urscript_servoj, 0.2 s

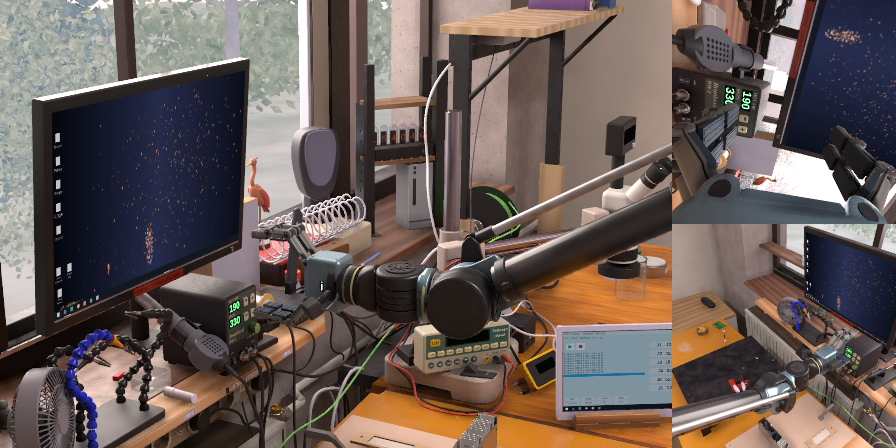R joints -53 18 120 86 -6 3, 817 687 183, 69 72 0, 0 0 100, 120. Camera -890 1029 741, 93 -26 -27, -27 -96 -1
servoj([-0.9202, 0.3061, 2.0868, 1.5076, -0.1105, 0.0536])
rq_move(0)

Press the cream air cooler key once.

servoj([-0.9264, 0.2493, 2.1049, 1.5129, -0.1173, 0.0486])
